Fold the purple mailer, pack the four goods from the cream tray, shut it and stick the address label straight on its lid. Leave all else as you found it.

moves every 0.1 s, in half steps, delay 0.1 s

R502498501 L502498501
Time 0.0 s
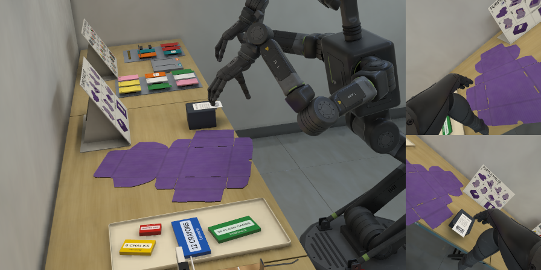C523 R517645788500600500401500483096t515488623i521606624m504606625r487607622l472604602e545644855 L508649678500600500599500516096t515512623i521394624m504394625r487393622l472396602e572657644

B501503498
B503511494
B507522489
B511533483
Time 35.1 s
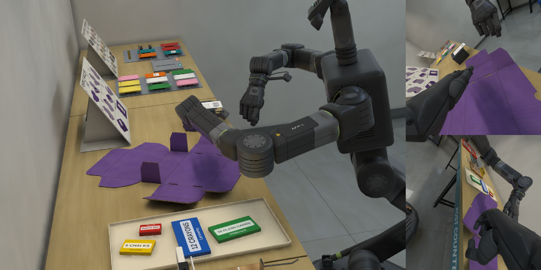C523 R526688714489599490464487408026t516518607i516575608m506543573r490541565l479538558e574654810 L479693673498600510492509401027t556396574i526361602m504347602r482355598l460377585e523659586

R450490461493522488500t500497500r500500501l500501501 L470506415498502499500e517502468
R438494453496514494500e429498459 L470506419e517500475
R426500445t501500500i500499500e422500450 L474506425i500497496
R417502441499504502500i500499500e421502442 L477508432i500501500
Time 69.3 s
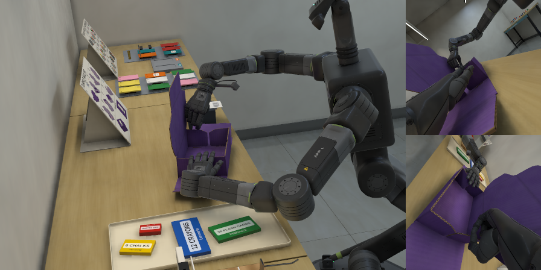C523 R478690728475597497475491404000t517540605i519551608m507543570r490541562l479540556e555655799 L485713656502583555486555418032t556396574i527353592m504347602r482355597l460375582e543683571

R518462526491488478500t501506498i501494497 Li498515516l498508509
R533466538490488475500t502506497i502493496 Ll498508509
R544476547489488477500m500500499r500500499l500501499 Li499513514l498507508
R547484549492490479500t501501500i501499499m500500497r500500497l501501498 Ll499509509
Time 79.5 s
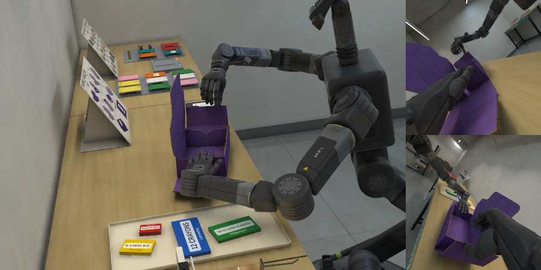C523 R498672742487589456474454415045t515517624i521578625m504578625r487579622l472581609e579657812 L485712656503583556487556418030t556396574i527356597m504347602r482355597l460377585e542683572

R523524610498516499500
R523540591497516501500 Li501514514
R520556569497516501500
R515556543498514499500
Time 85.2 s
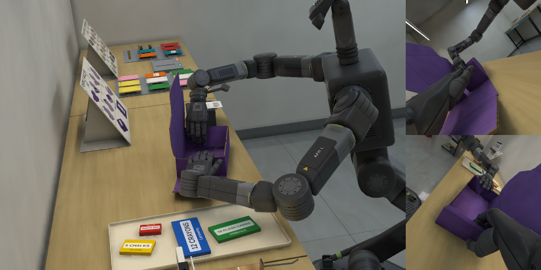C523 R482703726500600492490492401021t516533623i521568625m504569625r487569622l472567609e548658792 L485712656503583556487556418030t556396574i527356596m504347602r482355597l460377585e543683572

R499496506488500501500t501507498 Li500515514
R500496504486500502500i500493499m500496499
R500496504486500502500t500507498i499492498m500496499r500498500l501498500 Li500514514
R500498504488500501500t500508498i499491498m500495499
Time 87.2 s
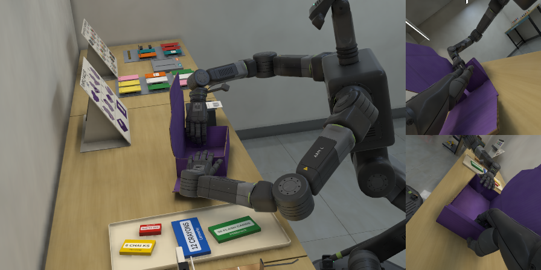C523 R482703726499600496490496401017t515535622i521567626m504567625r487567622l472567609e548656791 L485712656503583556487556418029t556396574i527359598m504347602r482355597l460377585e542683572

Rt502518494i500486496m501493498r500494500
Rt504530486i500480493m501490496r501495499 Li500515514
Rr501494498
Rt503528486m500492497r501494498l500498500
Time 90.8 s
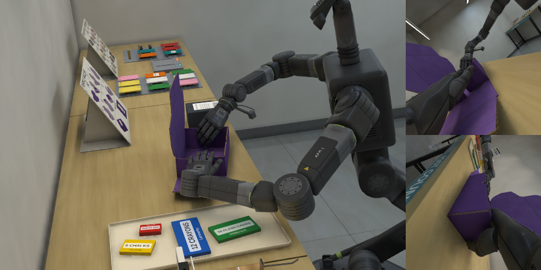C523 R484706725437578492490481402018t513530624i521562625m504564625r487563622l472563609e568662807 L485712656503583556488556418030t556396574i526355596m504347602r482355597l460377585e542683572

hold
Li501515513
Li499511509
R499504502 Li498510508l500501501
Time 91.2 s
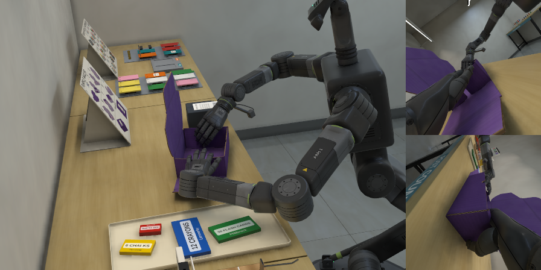C523 R484706725438578492490481402019t514530625i521563625m504565625r487563622l472563609e568662807 L484711656503582558488558419026t556396574i528364605m504347602r482355597l461380588e542683572

Rt500505499 Li498507506l500500501
R497498505501498503500 Li498506505
R494494508503496504500t499505499r501499500 Li498504504
R492490512502494492500 Li498503503l501501501
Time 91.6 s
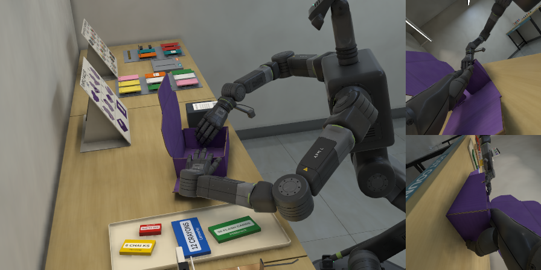C523 R483705725438578492491482402018t515531624i521563625m504565625r487563622l472563609e568662807 L484711656503582558487558419026t556396574i527364605m504347602r482355597l460378586e542683572

R492490512498494477500i500498499m500499500 Li499502502l501503503
R493490510498494466500i500497499r500498499 Li500502502l500502502
R494492508501494461500t502502499i500498499 Li500501501l500501501
R493494506502494459500i500499500m500499500 Li500501501
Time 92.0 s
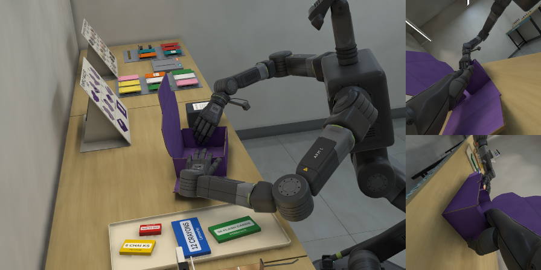C523 R482704727458590489492485402013t515535623i521561625m504564625r488563621l473564609e564660804 L484711656503582557487557419027t556396574i526361602m504347602r482355597l461378586e543683572

R492494503500494458500r500499500e455486470 Li500501500l499500500
R493494501499494460500 Li501500500
R495496502501496461500 Li501499499
R496498500503496461500 Li501499499
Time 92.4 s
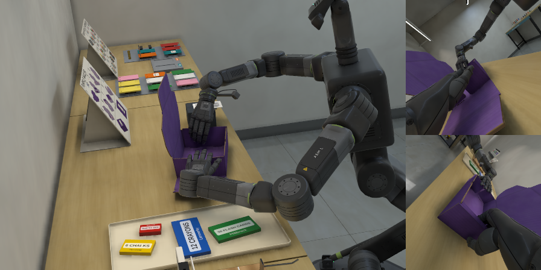C523 R482704727484598489492487401012t516535623i521562625m504563625r488563622l473564609e555658798 L484711656503582557487557419029t556396574i526359599m504347602r482355597l461376584e543683572

R496498500506496463500 Li501498498
R498498499505498476500
R500500500 Li500499499
hold
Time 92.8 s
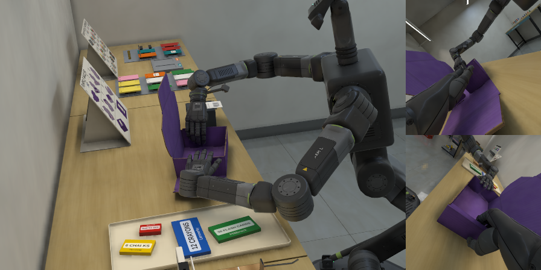C523 R482704727498600491492491401012t516535623i521562625m504563625r488562622l472563609e549657793 L484711656503582557487557419030t556396574i527356596m504347602r482355597l461376584e543683572

Ll499503503
Ll499503503
hold
Ll499503503
L504510500495498497500
R501502498503498499500 L504514500493496497500l499503504
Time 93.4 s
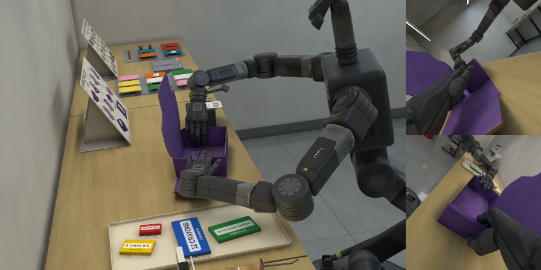C523 R482704727498600491492491401012t516535623i521562625m504563625r488562622l472563609e549657793 L484712656503583556488556418030t556396574i527356596m504347602r482355597l460376584e543683571

R501502498504498500500 L505516498493496497500
R501502498504498500500 L505520498493494497500
R500502500504500500500 L504520497493496497500i500502503l499506506
L503520499493498497500l498506507
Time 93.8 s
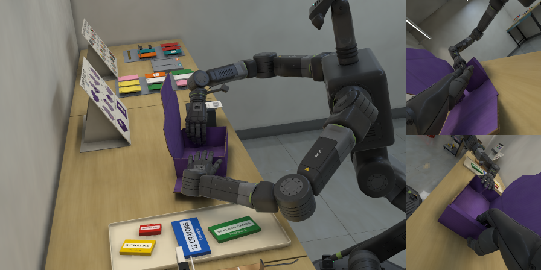C523 R482704727498600494493494400012t516535623i521562625m504563625r488562622l472563609e548657792 L485712656501583555489555417031t556396574i526354593m504347602r482355597l461375582e544682570

Li501504505l498506507
L503518499l497506507
Li502506507l497508508
Rt500506499i500496499m500498500r500499500 Li502506508
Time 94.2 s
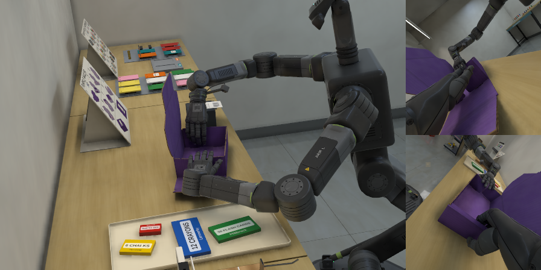C523 R482704727498600495492494400012t516535623i521562625m504563625r488562622l472563609e548657792 L485712656500583555489555417031t556396574i526354594m504347602r482355597l461375583e544682570

Rt502518493i499490496m500495498r500497499l500499500 Li502506508
Rt503529486i499483493m501492496r500495498l500498500 Li502507508
Rt504529485i499484494m501493497 Li503507508l497506506
Rl500498500
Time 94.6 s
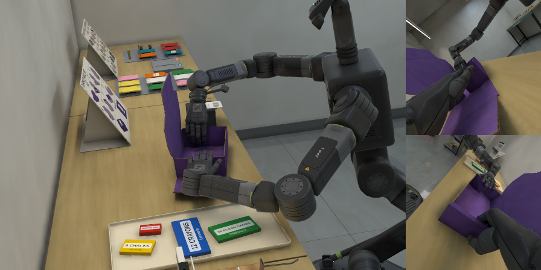C523 R482705727498600495492495400004t516540622i521558624m504560623r487560621l472562609e548657792 L485712656501583555489555417030t556396574i525355596m504347602r482355597l461377585e544682570

Ri499484494m500494498l500498500 Li503507507
R501496498498500499500t504528486i499483493m500493497 Li503507507l496506506
R501496498496500500500i500483493l500498499 Li504507507
R500496500493500501500l501497499
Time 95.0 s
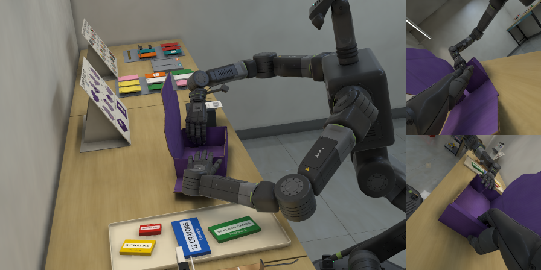C523 R482704727498600493493493400003t515540622i520558624m504559624r487560621l472561609e548657792 L485712656500583555489555417029t556396574i526357597m504347602r482355597l460377584e544682570

hold
hold
R504494497497502516500l500498500 Li504505506
R508492497493504532500t502522490i498488495m500495498l500499500e539502539
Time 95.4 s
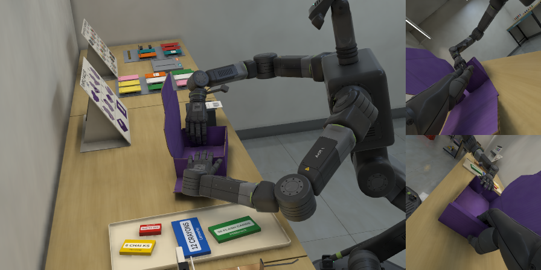C523 R482704727495599491493491401003t516540622i522558624m504559624r487560621l473561609e549658793 L485712656500583555489555417029t556396574i526357597m504347602r482355597l460377584e544682570

R510492498494506541500t501517493i498491497m500497499r501498500 Ll496507507
R510496498494506541500t501514495i499492497m500498499r501499500l501498499
R508500497495506542500t501511496i500494498m500498499
R507502499495506542500t501510496i500495498m500499499r500498499
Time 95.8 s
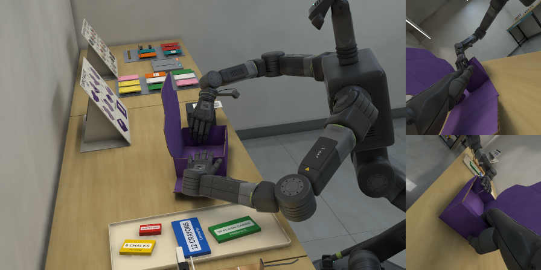C523 R482703727468594488493485401005t515538623i521558624m504560624r488561621l472562609e559659801 L485712656500583556489555417030t556396574i526356596m504347602r482355597l460377585e544683570

R507502499498508541500t501509497i500497499m500499500l501498500
R507502499501508540500t501509497
R507504499501508540500t501508497i500498499m499500500r500499500 Li504507507
R507504499500506538500i500499500l501497499e533500518
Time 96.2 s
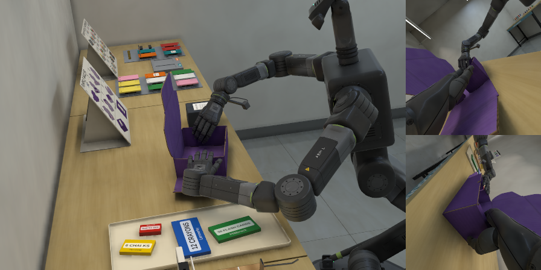C523 R483704727443581490493483402006t515538623i521557624m504560624r488561622l472564610e567661806 L485712656500583556489555417030t556396574i526357597m504347602r482355597l460377585e544683570

R504502500500504524500t501508498 Ll497507507
Rm501500500r500497499
R500498500500500504500t499508498l500498499 Li504505505
Rt499509497m501498500r500498499
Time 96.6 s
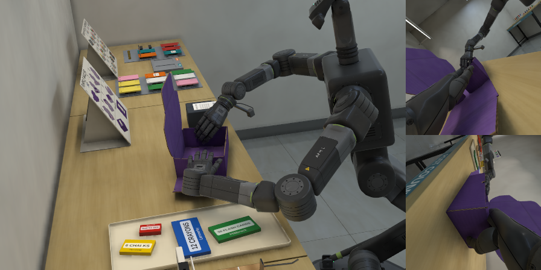C523 R483704727435575492493483402007t517537624i521558624m504560624r488561622l473563609e570661808 L485712656500583556489555417029t556396574i527358598m504347602r482355597l460377585e544682570

hold
R500504500l499499500
R500512500t498509497
R500520500 Li504504505
R500528500
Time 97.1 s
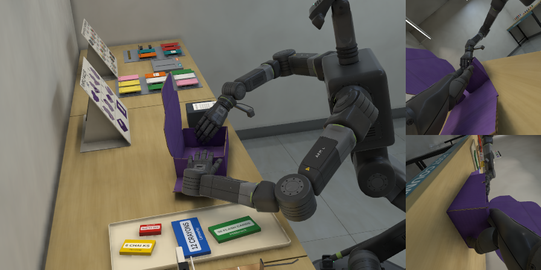C523 R483704727434575492493483402006t516537623i521558624m504559625r488561622l473564609e570661808 L485712656500583555489555417029t556396574i527357597m504347602r482355597l460377585e544682570

R500534500l500498500 Li503504505
R500538500t501509497i499497499 Li503504505l498506506
R499540502 Li503504504
R499544502r500499500 Li503505505
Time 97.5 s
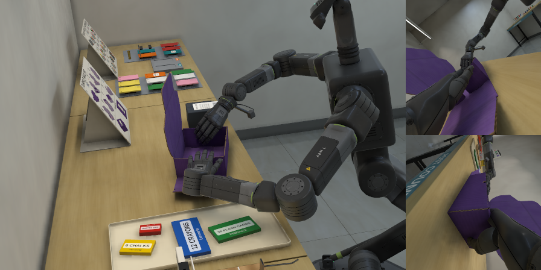C523 R483705727434575492492483402006t514536623i521557624m504559625r488561621l472563610e569661807 L485712656500583556490555417031t556396574i527354595m504347602r482355597l459378586e544682570

Li503507507l499506505
R495502502500500500500 L495502502500500500500
R495502502 Li503507507l499504504
Li503506506l499502502
